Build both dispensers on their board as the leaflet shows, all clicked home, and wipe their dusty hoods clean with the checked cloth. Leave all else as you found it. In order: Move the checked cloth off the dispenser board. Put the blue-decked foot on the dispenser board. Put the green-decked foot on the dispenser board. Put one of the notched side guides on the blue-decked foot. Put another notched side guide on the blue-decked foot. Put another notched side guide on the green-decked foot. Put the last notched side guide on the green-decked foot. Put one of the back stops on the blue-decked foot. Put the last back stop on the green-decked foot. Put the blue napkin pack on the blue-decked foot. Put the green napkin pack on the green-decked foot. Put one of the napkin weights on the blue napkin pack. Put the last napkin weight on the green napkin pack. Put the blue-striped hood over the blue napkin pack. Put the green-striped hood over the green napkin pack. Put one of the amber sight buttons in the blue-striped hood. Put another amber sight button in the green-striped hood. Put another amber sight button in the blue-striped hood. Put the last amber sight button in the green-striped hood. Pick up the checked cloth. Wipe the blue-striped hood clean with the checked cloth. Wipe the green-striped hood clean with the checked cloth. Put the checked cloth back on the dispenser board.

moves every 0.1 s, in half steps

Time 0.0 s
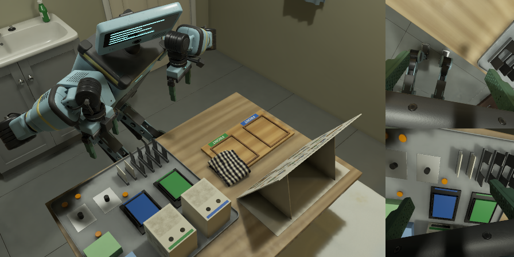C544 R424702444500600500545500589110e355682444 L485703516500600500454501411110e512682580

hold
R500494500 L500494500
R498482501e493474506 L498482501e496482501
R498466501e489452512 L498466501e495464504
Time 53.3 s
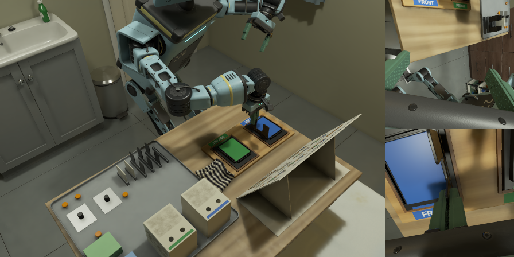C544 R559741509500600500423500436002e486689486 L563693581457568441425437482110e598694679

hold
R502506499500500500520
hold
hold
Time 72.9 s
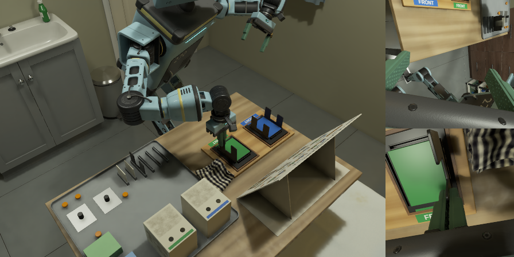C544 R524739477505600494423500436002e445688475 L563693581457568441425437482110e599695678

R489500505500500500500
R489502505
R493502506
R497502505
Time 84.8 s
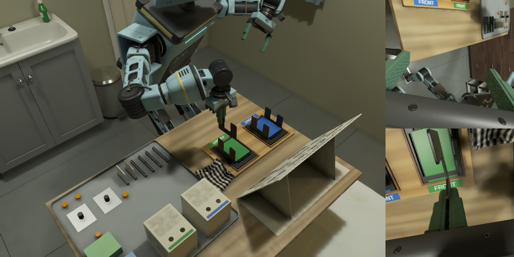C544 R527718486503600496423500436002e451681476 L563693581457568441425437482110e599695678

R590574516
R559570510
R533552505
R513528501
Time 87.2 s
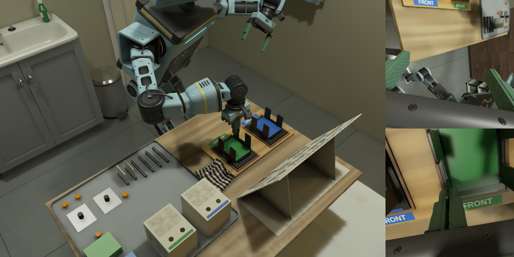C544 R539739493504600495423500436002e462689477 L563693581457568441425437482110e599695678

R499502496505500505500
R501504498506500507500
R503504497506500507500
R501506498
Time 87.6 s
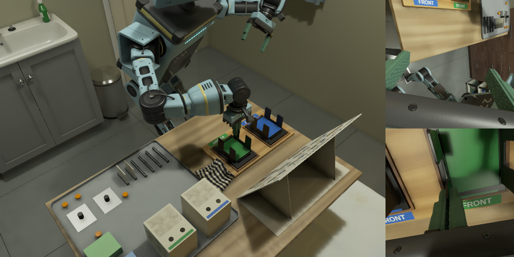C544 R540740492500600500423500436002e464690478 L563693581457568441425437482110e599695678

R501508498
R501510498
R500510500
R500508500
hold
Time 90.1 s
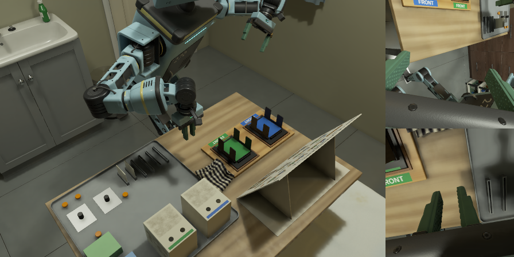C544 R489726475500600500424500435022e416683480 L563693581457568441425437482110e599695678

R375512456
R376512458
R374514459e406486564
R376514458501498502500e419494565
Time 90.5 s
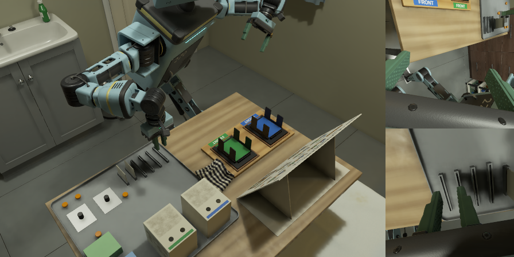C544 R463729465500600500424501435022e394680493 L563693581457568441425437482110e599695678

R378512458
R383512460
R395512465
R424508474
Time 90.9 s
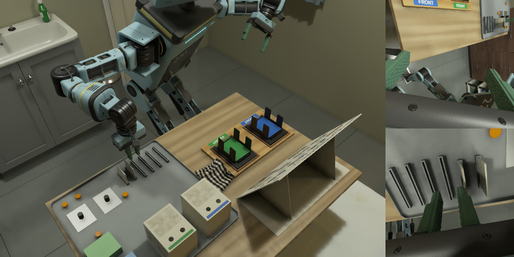C544 R439732457500600501425501434022e381678506 L563693581457568441425437482110e599695678

R451504483
R477502492
R493502498498500501500
R500500500
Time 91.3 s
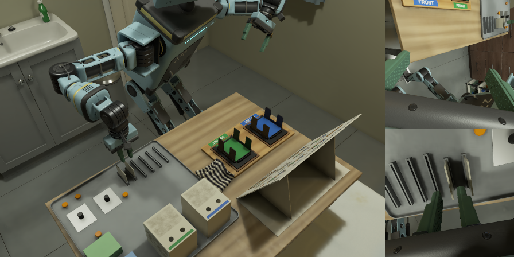C544 R435732456500600500425500434022e379677509 L563693581457568441425437482110e599695678

hold
R500502500
R502512499
R502526499
R502540499501498502500e503510495
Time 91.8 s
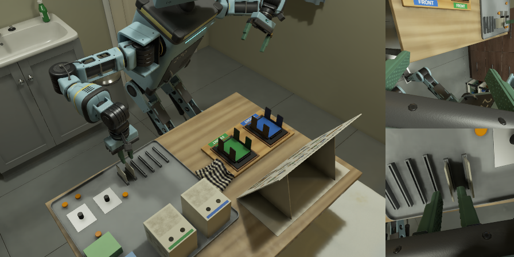C544 R435735456500600500425500434022e379677508 L563693581457568441425437482110e599695678

R500548500e503510495
R500550500500500500500
R498546501
R500534500
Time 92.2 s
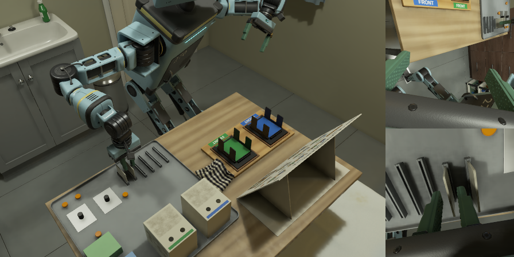C544 R435745456499600501425500434022e380678507 L563693580457568441425437482110e599695678

R500522500
R500512500
hold
hold
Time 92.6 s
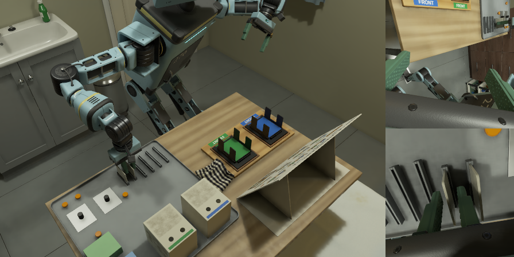C544 R435748456499600501425500434022e380678507 L563693581457568441425437482110e599695678

R500500500500500500478
hold
hold
hold
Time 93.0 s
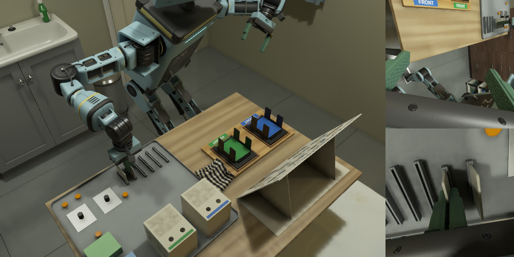C544 R435748456499600501425500434003e380678507 L563693581457568441425437482110e599695678

hold
hold
R502478501
R507454502500498500500
R523436508500492500500
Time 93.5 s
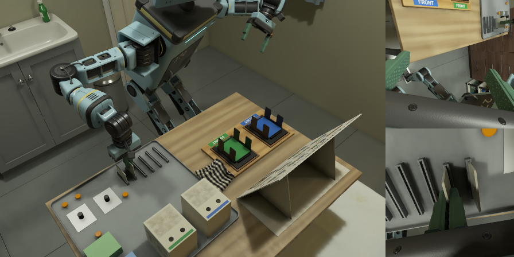C544 R436742456499600500426500433003e380678507 L563693580457568441425437482110e599695678

R548434515499486498500
R581442523499476498500e529512465
R611458531499468498500
R629464536499464498500
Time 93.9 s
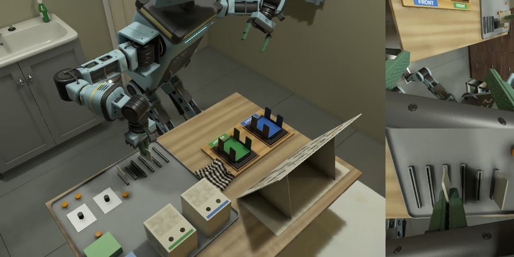C544 R455730462501600499440500420002e385679501 L563693580457568441425437482110e599695678

R634468539499462498500
R634468539499460498500
R636468540499460498500
R634468541499460496500
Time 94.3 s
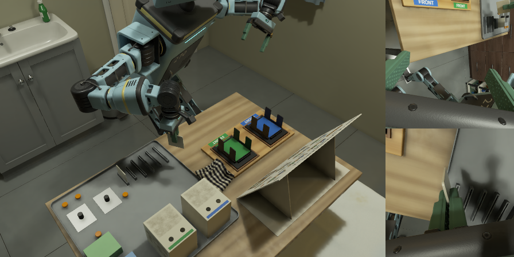C544 R480724469502600499463500407002e405681486 L563693580457568441425437482110e599695678

R636468540501460496500
R634472539501460496500e625500456
R634478541499462496500
R636484540499460496500
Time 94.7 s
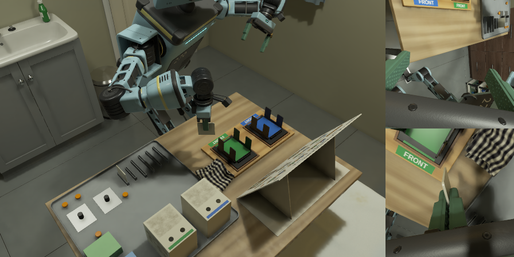C544 R513718479505600500495501400002e432682476 L563693580457568441425437482110e599696678

R636492540499460496500
R639498542499460496500
R636500540501460496500
R638500540501460496500
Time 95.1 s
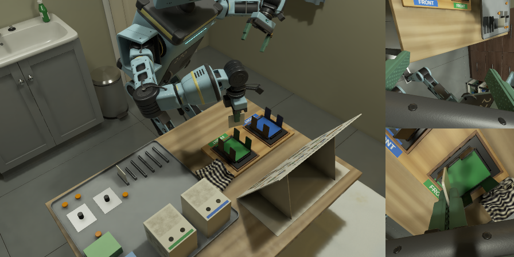C544 R542717488506600503525501403002e461682477 L563693580457568441425437482110e599695678

R638500540501460496500
R636500540499460496500
R634502539499460496500
R622512536501462496500
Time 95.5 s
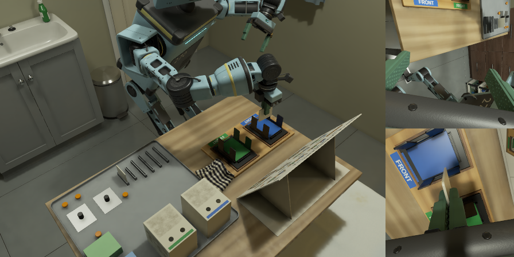C544 R571717497506600506553502415002e489680487 L563693580457568441425437482110e599695678

R606526530501468496500
R569552518499480498500
R538574508499490498500
R514574498499496498500
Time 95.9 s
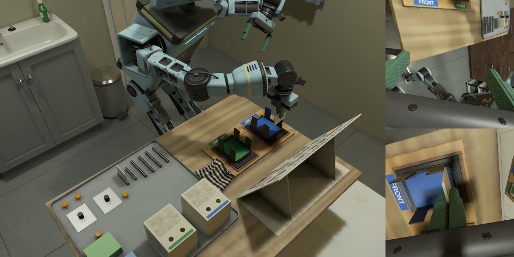C544 R584729502506600508564502423002e504683499 L563693581457568441425437482110e599695678

R505554496
R501528498
R500512500
hold
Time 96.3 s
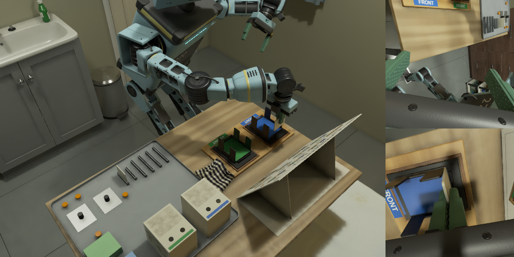C544 R584735501507599507564501423002e504687499 L563693581457568441425437482110e599695678

hold
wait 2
R499510498
R501520498
R501524498
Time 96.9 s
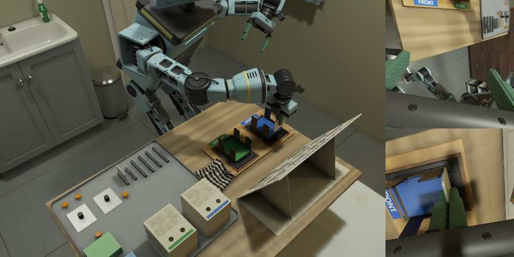C544 R584737501507599507564501423002e504688499 L563693581457568441425437482110e599696678

R500520500
R499516498
R498512499
R496506495
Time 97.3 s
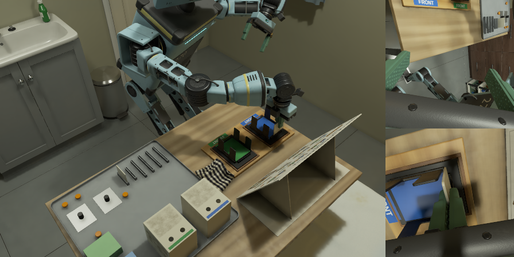C544 R584740501507599507564501423002e503689499 L563693581457568441425437482110e599695678

R495506491
R494506487
R494504487
R495498489
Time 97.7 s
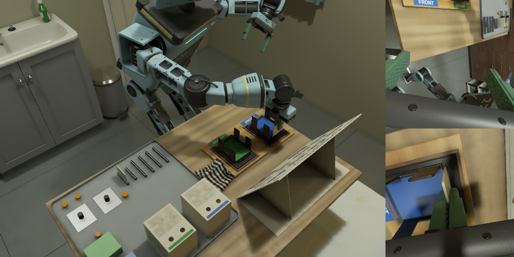C544 R583741499507599508564501423002e502690498 L563693580457568441425437482110e599696678

R495498489
R493500491
R491502492
R493502496
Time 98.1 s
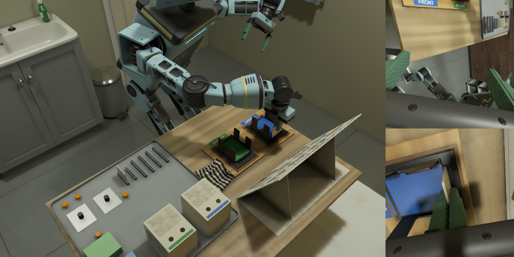C544 R582741497507599508564502423002e501690497 L563693581457568441425437482110e599696678

R496504501
R499506502495500505500
R501506504492500509500
R501506504491500511500
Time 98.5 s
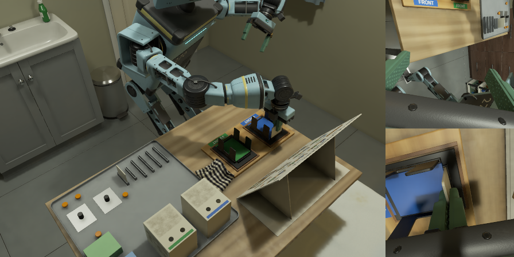C544 R582741498504600505564501423002e502690498 L563693581457568441425437482110e599695678

R501506504493500510500
R501506502496500507500
R501508502
R501510502
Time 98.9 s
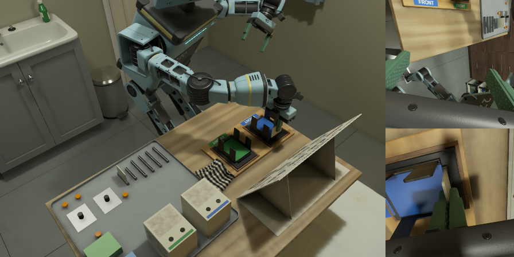C544 R582743498499600501564501423002e505689501 L563693581457568441425437482110e599695678

R502510501
R502506501
hold
hold
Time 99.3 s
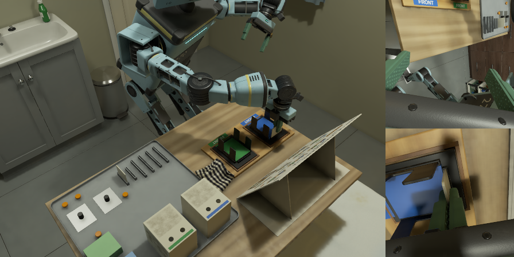C544 R582744498499600501564501423002e505690501 L563693581457568441425437482110e599695678

hold
R500506500500500500520
hold
hold
hold
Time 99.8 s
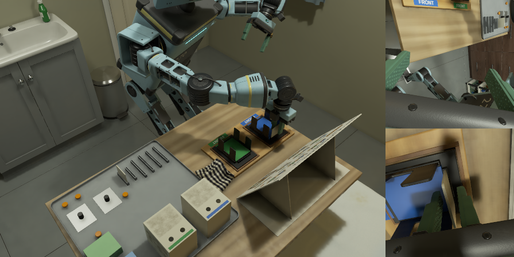C544 R582745498499600501564501423022e505690501 L563693580457568441425437482110e599696678

hold
hold
hold
hold
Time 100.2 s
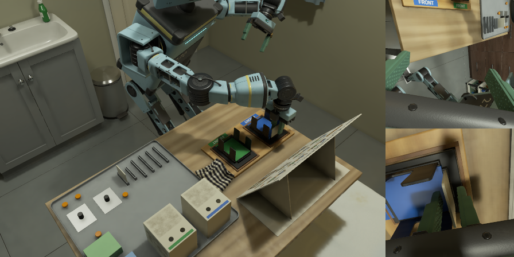C544 R582744498499600501564501423022e505690501 L563693581457568441425437482110e599695678

R500478500
R498456501
R491430498500502500500
R480420495500506500500
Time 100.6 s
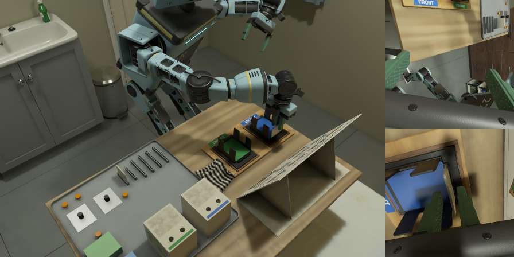C544 R581736498499600501563501423022e505686500 L563693581457568441425437482110e599696678

R454430486500514500500
R425456476500522500500e429480441
R397480465502530499500
R377492462502536501500
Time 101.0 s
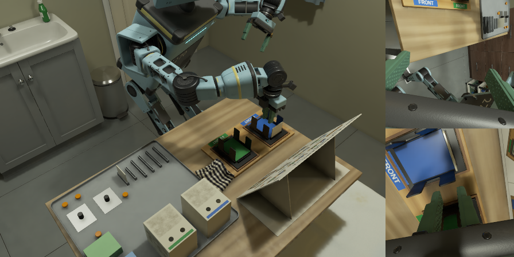C544 R567725493500600500551500414022e490681488 L563693581457568441425437482110e599695678

R368502460502538501500
R368502459501538502500
R368502459501538502500
R368500459502538501500
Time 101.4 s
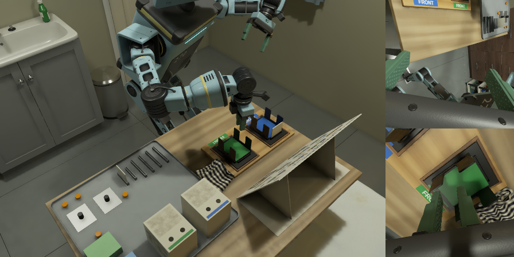C544 R539725484500600500525500403022e463683477 L563693581457568441425437482110e599695678

R368502459502538501500
R366504459501538502500
R368504460501538502500
R368506459501538502500
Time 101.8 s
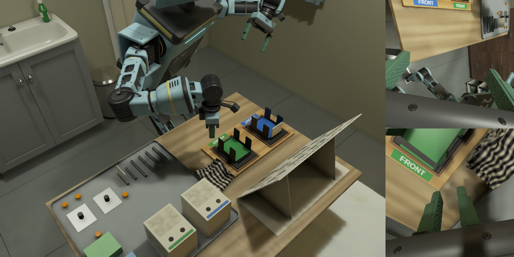C544 R511725476500600500498500400022e435684476 L563693581457568441425437482110e599695678

R368510459500538500500
R366512459500538500500
R368512460501536502500
R368510459501538502500
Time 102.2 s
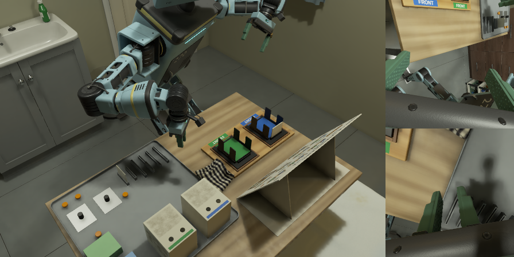C544 R482727467500600500470500405022e408682484 L563693581457568441425437482110e599695678

R370510458500538500500
R370512460500536500500e412488562
R370512460501536502500e428494560
R372512459500536500500
